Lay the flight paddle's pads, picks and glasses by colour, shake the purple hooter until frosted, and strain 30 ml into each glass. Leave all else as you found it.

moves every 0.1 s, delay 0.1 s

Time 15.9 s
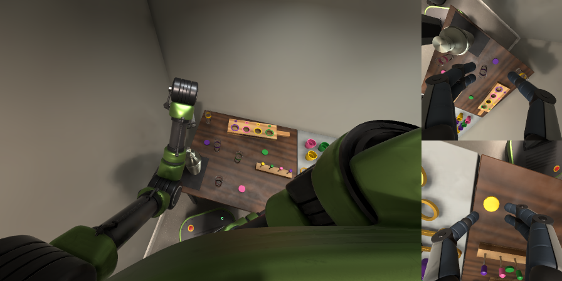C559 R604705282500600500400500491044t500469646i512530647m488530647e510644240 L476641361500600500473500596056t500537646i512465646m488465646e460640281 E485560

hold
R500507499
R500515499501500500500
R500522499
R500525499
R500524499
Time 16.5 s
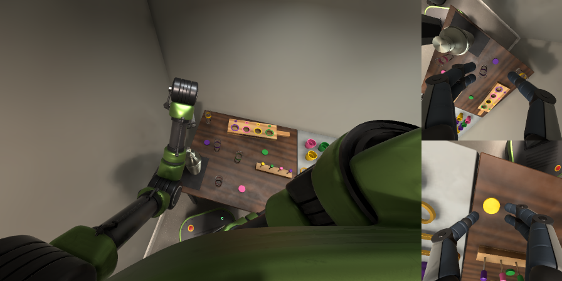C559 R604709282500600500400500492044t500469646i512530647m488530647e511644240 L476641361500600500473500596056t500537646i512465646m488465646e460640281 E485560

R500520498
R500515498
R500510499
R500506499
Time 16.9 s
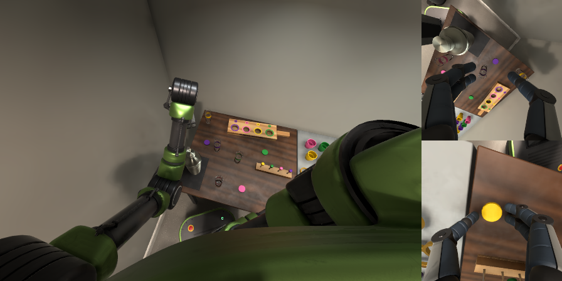C559 R604717282500600500400500491044t500469646i512530647m488530647e511645241 L476641361500600500473500596056t500537646i512465646m488465646e460640281 E485560

Rt500499500
hold
hold
R500503499
R500501499t500504500i500496500m500496500
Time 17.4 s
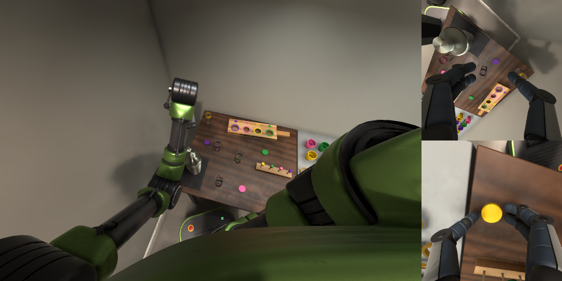C559 R604717282500600500400500491044t500469645i512530646m488530646e512645241 L476641361500600500473500596056t500537646i512465646m488465646e461640281 E485560

Rt500505500
Ri500495500m500495500
Rt500505500i500496500m500495500
Rt500505500i500496500
Rt500505500i500496500m500496500
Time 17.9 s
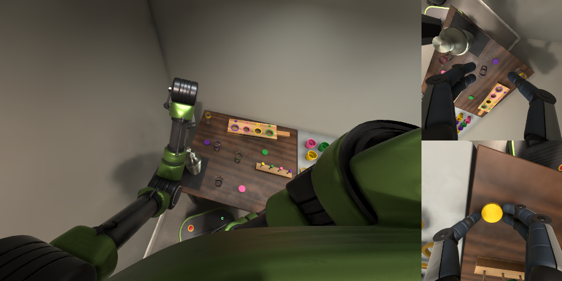C559 R604717282500600500400500492037t500473645i512527646m488526646e512645241 L476641361500600500473500596056t500537646i512465646m488465646e460640281 E485560

Rt500505500i500496500m500496500
Rt500505500i500496500m500496500
Rt500501500i500501500m500501500
Rt500504499i500498500m500498500
Rt500507498i500496499m500496499
Rt500509497i500493498m500493498
R499500499
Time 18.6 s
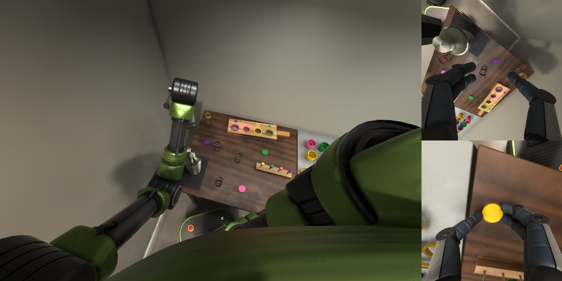C559 R604717282500600500400500492029t500477645i512523646m488523646e512645241 L476641361500600500473500596056t500537646i512465646m488465646e460640281 E485560

R500494499t500509497m500493498
R502486500
R508472504
R515461510
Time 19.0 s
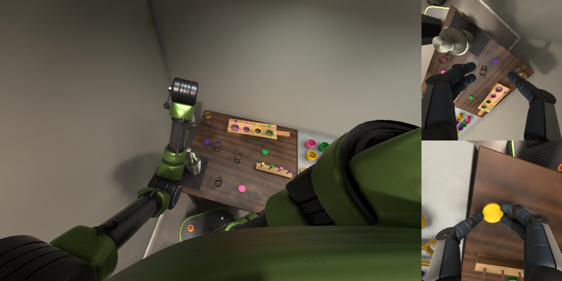C559 R604714282500600500400500491028t500477645i512523646m488522646e511645241 L476641361500600500473500596056t500537646i512465646m488465646e460640281 E485560

R520453522
R521451535
R517456548
R512463558
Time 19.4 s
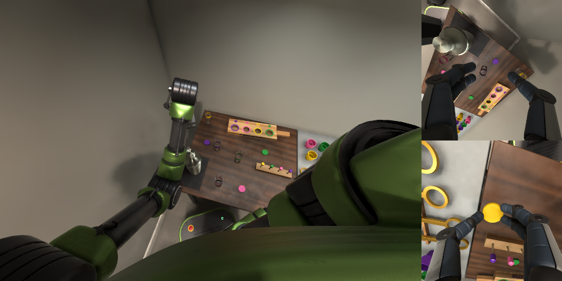C559 R611700291500600500400500491028t500477645i512523646m488522646e518648242 L476640361500600500473500596056t500537646i512465646m488465646e460640281 E485560

R505472565
R500479569
R495486571
R492491572
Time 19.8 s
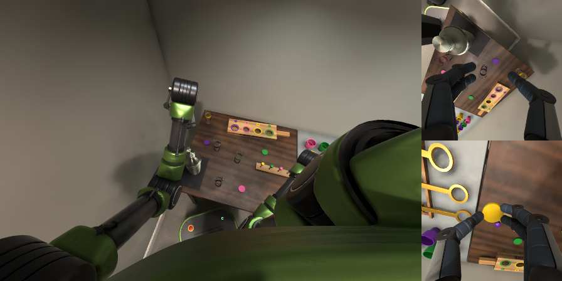C559 R612691312500600500400500491028t500477645i512523646m488522646e536653246 L475640361500600500473500596056t500537646i512465646m488465646e460640281 E485560

R488495572
R486498571
R483502570
R482504570
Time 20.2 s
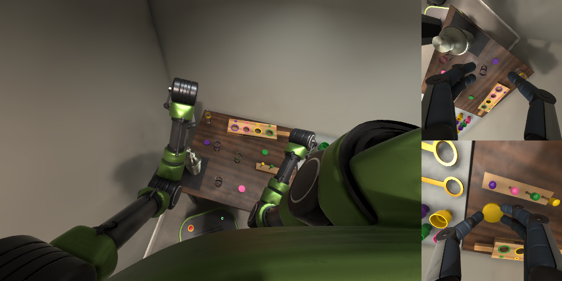C559 R609690336500600500400500492028t500477645i512523646m488522646e549656259 L475641361500600500473500596056t500537646i512465646m488465646e460640280 E485560

R479506569
R477508568
R474510567
R472511566
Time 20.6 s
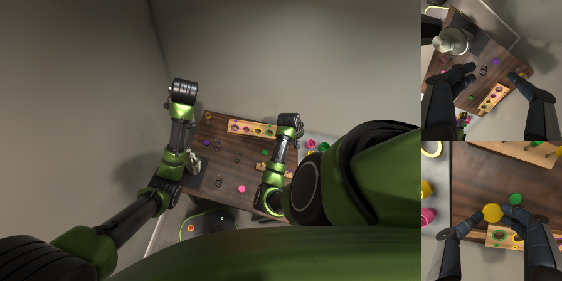C559 R602692359500600500400500492028t500477645i512523646m488522646e556654275 L475641361500600500473500596056t500537646i512465646m488465646e460640280 E485560

R469512564
R466514561
R460515556
R457515549
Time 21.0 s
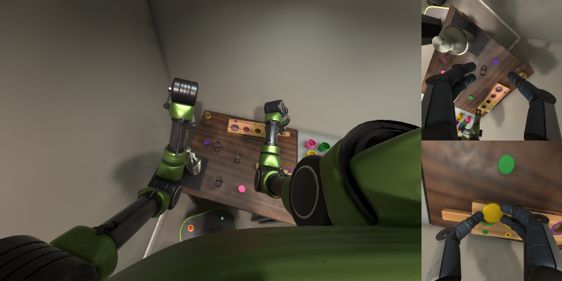C560 R592697380500600500400500492028t500477645i512523646m488522646e557650292 L475641360500600500473500596056t500537646i512465646m488465646e460640280 E485560

R461512536
R469509523
R481505511
R490501503
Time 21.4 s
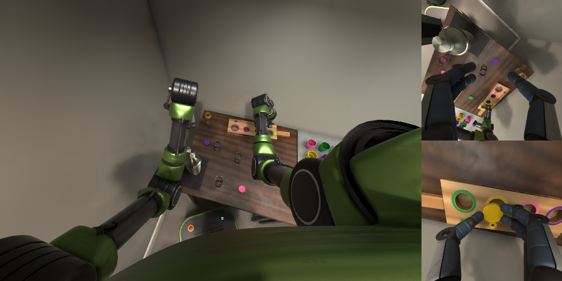C560 R580701392500600500400500492028t500477645i512523646m488522646e555645304 L476641360500600500473500596056t500537646i512465646m488465646e460640280 E485560

hold
hold
R499499499
hold
R499501499
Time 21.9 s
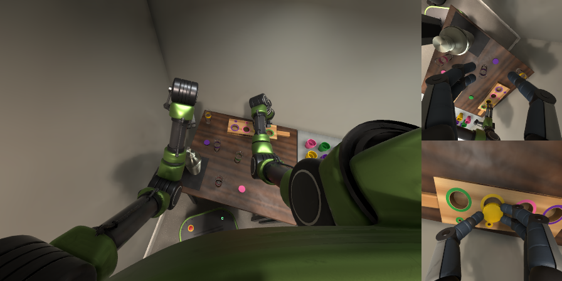C560 R578702393500600500400500492028t500477645i512523646m488522646e554645305 L476640360500600500473500596056t500537646i512465646m488465646e460640280 E485560

R499505499
R499510499t500507498i500493498
R498516500
R498518500
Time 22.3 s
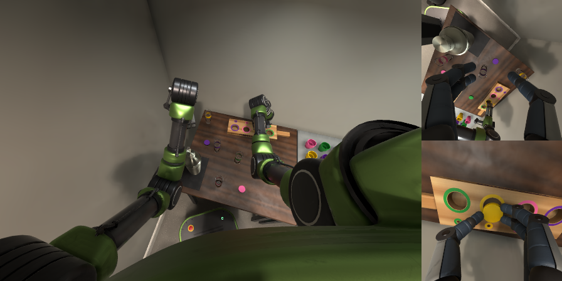C560 R578704393500600500400500491028t500477645i512523646m488522646e554645305 L476640360500600500473500596056t500537646i512465646m488465646e460640280 E485560

R498516500
R499510499t500504499i500497499m500496499
R499505499t500501500i500500501m500499500
Rt500499500i500502500m500502500
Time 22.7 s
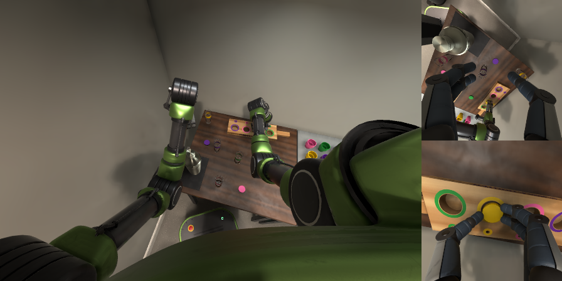C560 R578709393500600500400500492029t500477645i512523646m488522646e554644305 L476641360500600500473500596056t500537646i512465646m488465646e460640280 E485560

Rt500497500i500503500m500503500
Rt500496500i500503500m500504500
Ri500503500
Ri500501500
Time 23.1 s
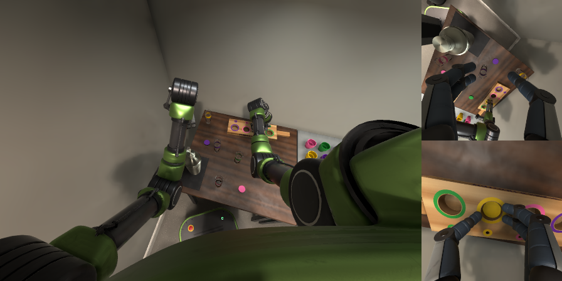C560 R578710393500600500400500492035t500474645i512526646m488526646e554644306 L476640360500600500473500596056t500537646i512465646m488465646e460640280 E485560

Rt500499500i500501500
Rt500499500
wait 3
Rt500499500
R499498499m500501500
hold
hold
R500491497t500497500i500503500m500503500
R501484492
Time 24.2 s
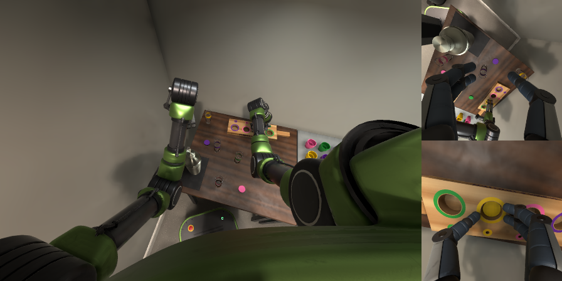C560 R577710393500600500400500492039t500471645i512527646m488528647e554644306 L476641360500600500473500596056t500537646i512465646m488465646e460640280 E485560

R504479476t500498500
R507479458
R510483442
R512488434
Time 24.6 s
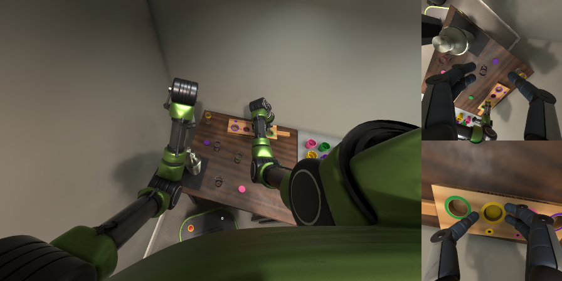C560 R579704387500600500400500491044t500469645i512530647m488530647e554647299 L476641360500600500473500596056t500537646i512465646m488465646e460640280 E485560

R513495432
R512502436
R509507449
R506509464
